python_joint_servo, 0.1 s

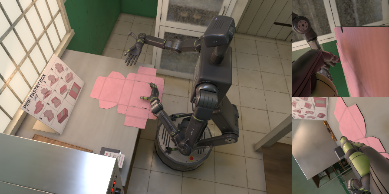R joints 40 29 -11 45 121 -98 61, 534 -226 957, -18 79 58, 38 60 -70, 28, tips 56 104 74, 26 141 100, 5 153 101, -17 142 101, -40 123 85. L joints 1 28 -34 119 63 -41 -111, 381 -3 816, 77 -42 -47, 45 89 -5, 96, tips 16 10 123, 21 -105 124, 4 -105 125, -12 -105 122, -28 -102 104. Torso joints 400. Base. Camera 251 890 2075, 8 -56 -83, -98 -21 4
right.servo_j([0.691, 0.498, -0.187, 0.785, 2.105, -1.715, 1.063])
right.gripper.move(0.028)
right.move_thumb(0.056, 0.104, 0.074)
right.move_index(0.026, 0.141, 0.100)
right.move_middle(0.005, 0.153, 0.101)
right.move_ring(-0.017, 0.142, 0.101)
right.move_little(-0.040, 0.123, 0.085)
left.servo_j([0.023, 0.495, -0.593, 2.072, 1.108, -0.717, -1.929])
left.gripper.move(0.096)
left.move_thumb(0.016, 0.010, 0.123)
left.move_index(0.021, -0.105, 0.124)
left.move_middle(0.004, -0.105, 0.125)
left.move_ring(-0.012, -0.105, 0.122)
left.move_little(-0.028, -0.102, 0.104)
torso.move(0.400)
base.move(0.000, 0.000, 0.000)

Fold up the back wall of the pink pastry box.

right.servo_j([0.693, 0.489, -0.190, 0.795, 2.105, -1.644, 1.211])
right.gripper.move(0.029)
right.move_index(0.027, 0.144, 0.096)
right.move_ring(-0.018, 0.145, 0.097)
left.servo_j([0.018, 0.499, -0.604, 2.046, 1.130, -0.692, -1.965])
left.move_little(-0.028, -0.104, 0.103)
